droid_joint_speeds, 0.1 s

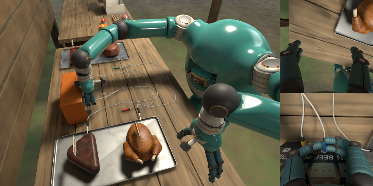R joints 108 51 -73 67 91 -90 -38, 634 -188 40, 4 -1 -100, 20 98 0, 3, tips 0 -16 130, 12 4 130, -12 5 131. L joints 106 88 -62 113 -74 98 -38, 447 288 141, 0 0 -100, 0 -100 0, 126, tips 0 75 145, 12 -74 147, -12 -74 147. Torso joints 401. Base. Camera 716 424 641, -36 -63 -69, -86 51 -1

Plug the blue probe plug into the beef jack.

[0.00, 0.00, 0.00, 0.00, 0.00, 0.00, 0.00, 1.00, 0.000, 0.000, 0.000, 0.000, 0.000, 0.000, 0.000, 0.000, 0.000, 0.00, 0.00, 0.00, 0.00, 0.00, 0.00, 0.00, 0.00, 0.000, 0.000, 0.000, 0.000, 0.000, 0.000, 0.000, 0.000, 0.000, 0.000, 0.000, 0.000, 0.00]
